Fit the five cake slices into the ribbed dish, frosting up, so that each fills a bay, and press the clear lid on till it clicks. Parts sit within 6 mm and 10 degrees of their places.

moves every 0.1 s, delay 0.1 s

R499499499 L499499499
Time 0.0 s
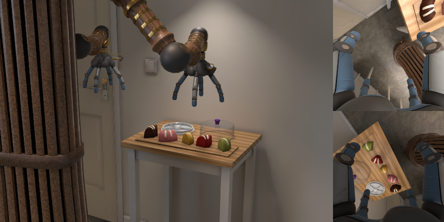C514 R536599700500600500402500521195t500390679i609500679m500609679r391500679e507540600 L413600778500600500598500479195t500610679i610500679m500390679r390500679e404537674

B500500504
B500500514
B500500528
B500500541
L497500500 B500500552
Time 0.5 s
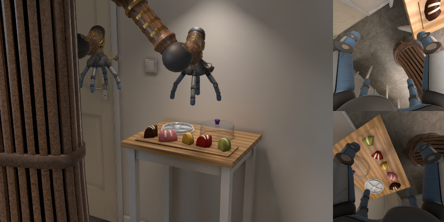C514 R532599709500600500401500515195t500390679i609500679m500609679r391500679e508540606 L405600779499600500599501485195t500610679i610500679m500390679r390500679e403537676

B500500561
B500500568
B500500572
B500500574
B500500572
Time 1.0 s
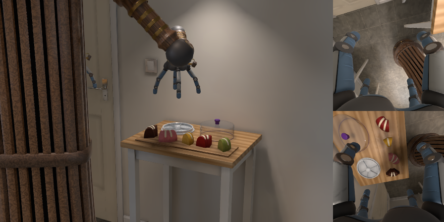C514 R509599745500600500400500490195t500390679i609500679m500609679r391500679e512540637 L368600782500600499599500510195t500610679i610500679m500390679r390500679e392537680

B500500568
B500500561
R499499498 B500500551
B500500539
B500500527
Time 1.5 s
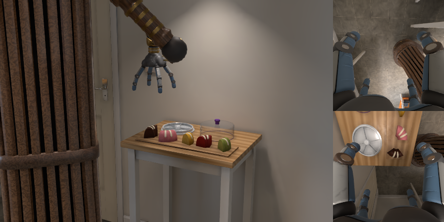C514 R480599772500600500405500468195t500390679i609500679m500609679r391500679e507540670 L335600776500600499594500533195t500610679i610500679m500390679r390500679e381537682

B500500514
hold
hold
hold
hold
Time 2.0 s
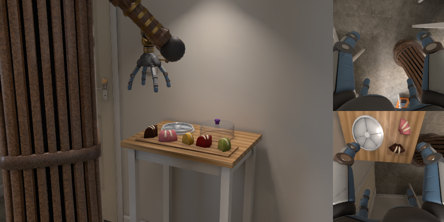C514 R475599775500600500407500464195t500390679i609500679m500609679r391500679e505540676 L330600774500600500593500536195t500610679i610500679m500390679r390500679e379537682

hold
Rt500503501i499500501m500499501r501500501
Rt500529510i486501506m500486506r514501506
R500499498t500568512i459503512m500459512r541502512
Rt500600498i436504511m499436511r564503511
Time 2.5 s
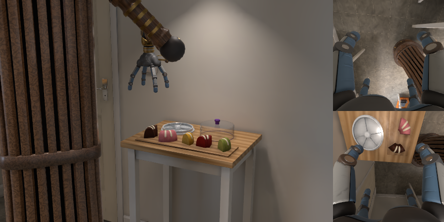C514 R475599775500600500407500464175t500408686i603501682m500603682r397500682e505540676 L330600774500600499593500536195t500610679i610500679m500390679r390500679e379537683

Rt500605473i439504505m499439505r561503505
Rt500568472
Rm500481498
Rt500510492m500494499r506500499
Rt500499501i490499493m500491494r509499493
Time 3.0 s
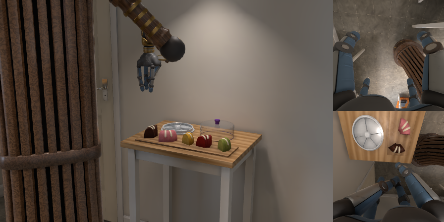C514 R475599775500600500407500464000t500524664i536505690m499536690r464504690e505540676 L330600774500600499593500536195t500610679i610500679m500390679r390500679e379537683

Rt500488508i492497478m500492478r508498478
Rt500480513i499496455m501493456r502497455
Rt500480512i508496451m501506449r493497451
Rt500479513i511498466m501502463r489498466
Rt500488507i506499488m500499476r496499484
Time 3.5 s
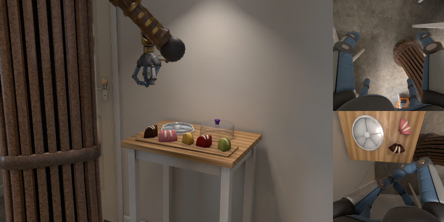C514 R475599775500600500407500464002t500509674i528500640m500531645r472500640e505540676 L330600774500600499593500536195t500610679i610500679m500390679r390500679e379537683

Rt500495503i504500496m500503493r495500496
Rr497500499
Rt500508492i493500502r507500502
Rt500516487i493500502r507500502
Rt500516485i493500502r507500502
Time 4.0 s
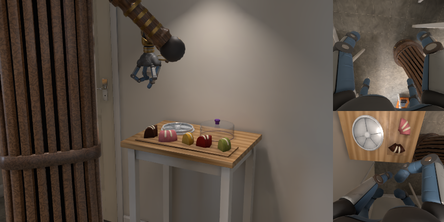C514 R475599775500600500407500464007t500507674i530500635m500534632r470500634e505540676 L330600774500600499593500536195t500610679i610500679m500390679r390500679e379537683

Rt500515482i493500502r507500502
Rt500512482i493500502r507500502
Rt500510482i493500502r507500502
Rt500508481i494500502r506500502
Rt500506480i496500503r504500503
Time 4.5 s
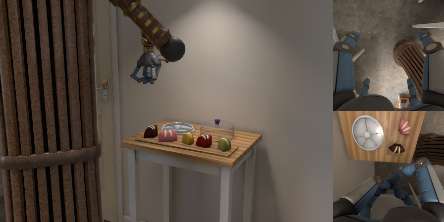C514 R475599775500600500407500464000t500527648i520500638m500534631r480500637e505540676 L330600774500600499593500536195t500610679i610500679m500390679r390500679e379537683

Rt500507479i498500504r503500504
Rt500507479i499500505r502500504
Rt500507479i500500505r500500505
Ri500500505r500500505
Ri501500505r499500505
Ri501500505r499500505
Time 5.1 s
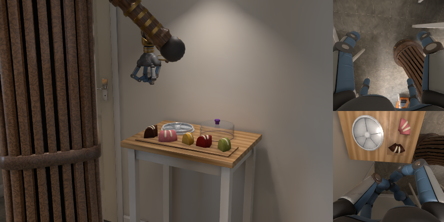C514 R475599775500600500407500464000t500527640i518500647m500534625r482500646e505540676 L330600774500600499593500536195t500610679i610500679m500390679r390500679e379537683

Ri502500505r498500505
R499498498i502500505r498500505
R498498497i502500505r498500505
Ri503500505r498500505
Ri503500505r498500505
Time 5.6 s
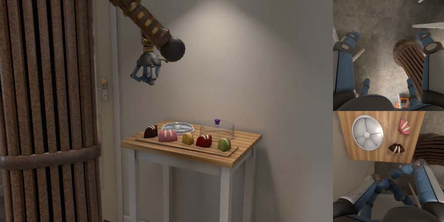C514 R475599775500600500407500464000t500527640i521500655m500533625r479500654e505540676 L330600774500600499593500536195t500610679i610500679m500390679r390500679e379537683

Ri503500505r497500505
Ri503500505r497500505
R500503497500498500500i503500505r497500505
R500508494500495500500i503500505r497500505
R501519488500490500500i503500505r497500505
